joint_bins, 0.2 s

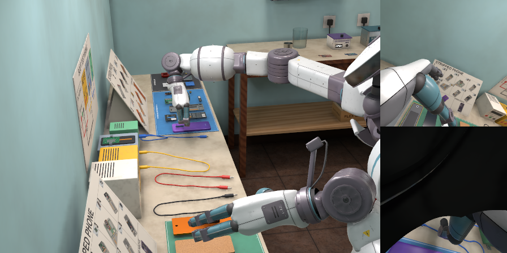R joints 127 56 -94 52 129 -101 -95, 769 -539 72, -15 -1 -99, -12 99 1, 5, tips 24 40 134, 26 76 135, 9 54 93. L joints 22 61 57 142 76 -80 88, 531 411 322, 52 -63 -57, -77 -64 0, 119, tips 21 14 152, 30 -130 154, 6 -130 154. Torso joints 282. Base. Camera 466 1207 891, 15 -89 -42, -99 -15 -3

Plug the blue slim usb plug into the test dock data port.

124 133 129 134 126 129 124 12 128 128 128 128 128 128 128 128 128 128 128 127 128 128 128 128 255 128 128 128 128 128 128 128 128 128 128 128 128 128
